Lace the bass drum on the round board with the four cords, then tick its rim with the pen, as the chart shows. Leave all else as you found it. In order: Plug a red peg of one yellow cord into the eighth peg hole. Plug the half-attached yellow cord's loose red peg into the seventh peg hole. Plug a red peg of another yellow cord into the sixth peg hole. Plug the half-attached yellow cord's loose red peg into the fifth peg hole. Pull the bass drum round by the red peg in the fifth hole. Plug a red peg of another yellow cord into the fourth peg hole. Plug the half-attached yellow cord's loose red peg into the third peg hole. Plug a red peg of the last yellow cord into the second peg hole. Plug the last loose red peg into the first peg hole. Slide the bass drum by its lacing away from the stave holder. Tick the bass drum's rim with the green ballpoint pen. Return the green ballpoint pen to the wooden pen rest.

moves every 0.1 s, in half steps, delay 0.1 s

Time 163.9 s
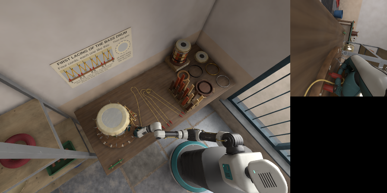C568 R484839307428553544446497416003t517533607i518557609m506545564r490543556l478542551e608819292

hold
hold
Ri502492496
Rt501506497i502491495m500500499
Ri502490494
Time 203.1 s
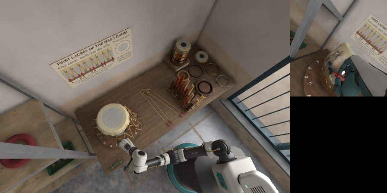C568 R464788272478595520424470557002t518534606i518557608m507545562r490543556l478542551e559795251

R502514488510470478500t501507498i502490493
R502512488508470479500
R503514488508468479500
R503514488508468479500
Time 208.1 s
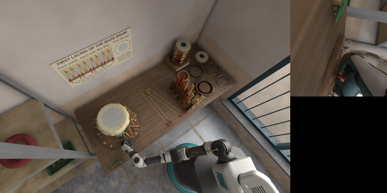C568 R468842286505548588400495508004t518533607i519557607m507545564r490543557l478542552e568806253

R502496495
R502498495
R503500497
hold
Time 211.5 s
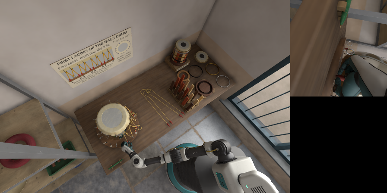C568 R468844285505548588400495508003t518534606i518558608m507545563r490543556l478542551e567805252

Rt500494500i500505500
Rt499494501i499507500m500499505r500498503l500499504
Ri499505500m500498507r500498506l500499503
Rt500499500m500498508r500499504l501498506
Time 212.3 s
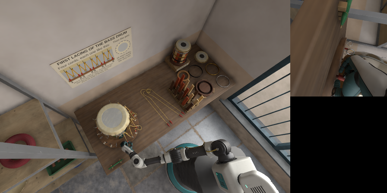C568 R468845285505548588400495508011t517529607i518565607m506543573r490541562l478540557e567805252

Rr500500502
R503490501l501500501
R503488501r500500502
R505482502
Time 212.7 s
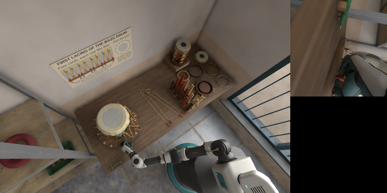C568 R468844285505548588400495508009t517530607i517565608m506543574r490541564l479540558e567806252

R505478502r500500502l500499501
R505478502r500499501
R503484503
R503490501
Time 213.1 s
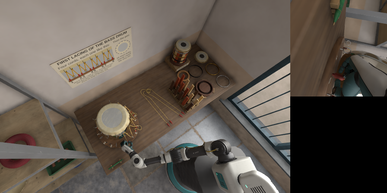C568 R469841285504548588400495508009t517530607i517565608m506543574r490540566l479539560e568807253

hold
hold
Rt500505500i500495500
hold
Ri501495500
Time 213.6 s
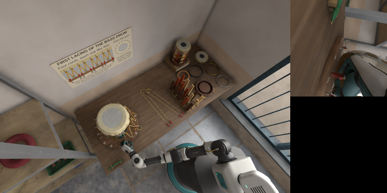C568 R469840286505548588400495508005t517533607i518561608m506543574r490540566l479539560e568807253

Ri501494500
Rt501500498i501496497
Rt501510494i502488493m500500497r500501498l500501498
Rt503519488i504482487r500500497l501500497
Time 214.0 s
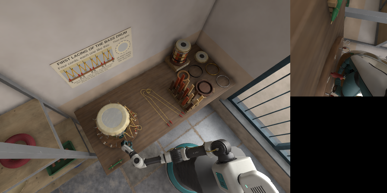C568 R468840286505548588400495508002t518534606i518558607m506543574r490540565l479539559e568807253

Rt502521487i504481487m500500497l501501497
Rt503522487i505480487m500500497r500500497l501501497
Rm500500497r500500497
Rm500500497l500500498
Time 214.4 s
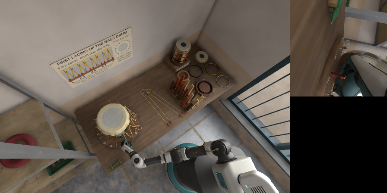C568 R469840286505548588400495508000t518535606i518557607m506543569r491540561l479540555e568807253

Rm500500497r499500497l500500498
hold
Rm500500497r500501497l500501498
hold
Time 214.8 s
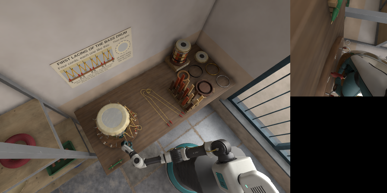C568 R469840286505548588400495508000t518535606i518557608m506543566r490540559l479540553e568807253

R502500499
R502504499m500501498r499501499l500501498
R504508498
R504510498
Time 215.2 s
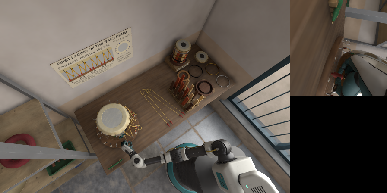C568 R468841286505548588400495508000t517535606i518558608m506544564r490541557l478542551e568806253

R504512498m500501499r500501499
R504516498
R504518498
R504520500
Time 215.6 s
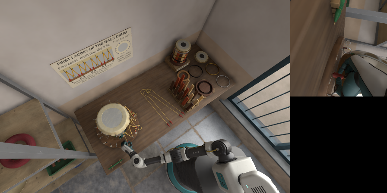C568 R468842285504548588400494508001t516536606i518558608m506545563r490542556l478542551e567806252

R504518500
R504520500
R504522500
R504522500
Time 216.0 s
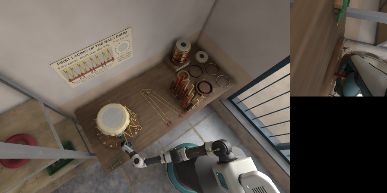C568 R468843285504548588401494508001t514536605i518558608m506545563r490542556l478542551e567805253

hold
R504520500
hold
hold
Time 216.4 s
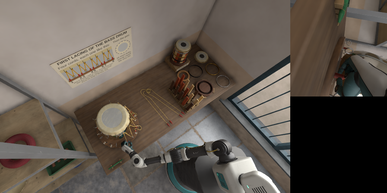C568 R468843285504548588401493508001t513536605i518557608m506545563r490542556l478542551e567805253

hold
R499500498500500500500
hold
hold
hold
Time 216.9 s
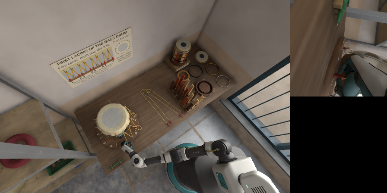C568 R468843285504548588401493508001t514535605i518557608m506545563r490542556l478542551e567806253

R502496499500500500500
hold
hold
hold
hold
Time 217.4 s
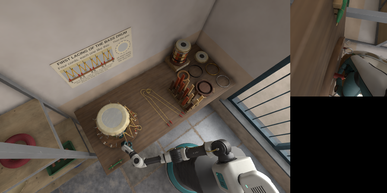C568 R468843285504548588401493508001t515535605i518557608m506545563r490542556l478542551e568806253

R502496499
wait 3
Rt503514492i503487492
Rt500502499i500497499
Rt500498500i500501500
Rt500496500i499503500
R503496501t500493500i499508499m500499502r500499501l500499501
Rt502492501i499508499m500499505r500497503
Rt503496501m500498507r500499506l501498505
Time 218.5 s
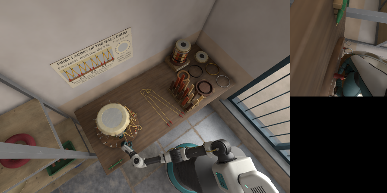C568 R468843286504548587401493508009t514530606i518563608m506544564r490542557l478541551e568806253

Rt503500500i500501500m500499507r500499505l501499504
Rm500500506l501499506
Rr500500502
R504500498m500500503r500500502l500499504
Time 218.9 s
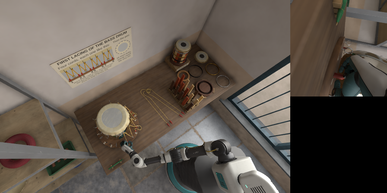C568 R468843286504548588401493508012t517528606i518566607m506543572r490540562l479540557e568806253

R504510498501500497500r500500502l500500502
R506514498m500500501r500500502l500500501
R504504500r500500502
R503494503t500500501
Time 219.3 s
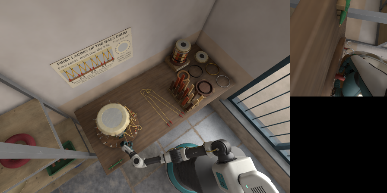C568 R468845285504548588400495508012t517528606i518566607m506543573r490540565l479539559e567806252

R502486504499500498500m500501502
R503484503498498496500
R503488501498494494500
R504494498497492493500
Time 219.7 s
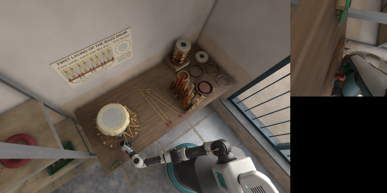C568 R468843285505549587400497507012t517528607i518566607m506544575r490540566l479539559e568807253

R504498498
hold
R502498499499500498500m500499500
hold
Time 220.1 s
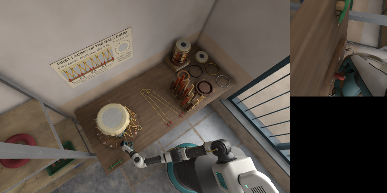C568 R468843285503550587400499504012t517528607i518566607m506544575r490540566l479539559e569807253

hold
hold
Rt500505500i500496501
hold
Ri500495500
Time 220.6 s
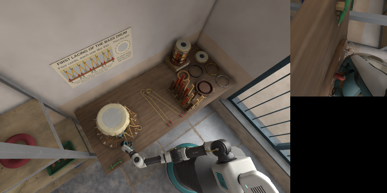C568 R468844285504550587400500504009t517530607i518564608m506543574r490540566l479539559e568807253

Ri501494500
Rt500501500i501494500
Rt500499500i501495500
Rt501503497i501495496m500500499r500500499
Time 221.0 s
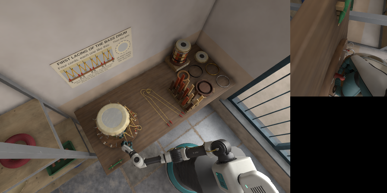C568 R468844285504550587400500504003t517533607i518559609m506543574r490540566l479539559e568807253

Rt501511493i502489492m500500497r500500497l500500498
Rt502518489i503483488l501500497
Rm500500497r500500497
Rt502518490i504482489m500500497r500500497l501501497
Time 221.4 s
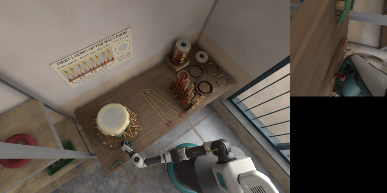C568 R468844285504550587400500504001t518534605i519558607m506543572r490540563l479539557e568807253

Rm500500497
Rm500500497r500500497l500500498
Ri504481488m500500497r500501497l500500498
hold
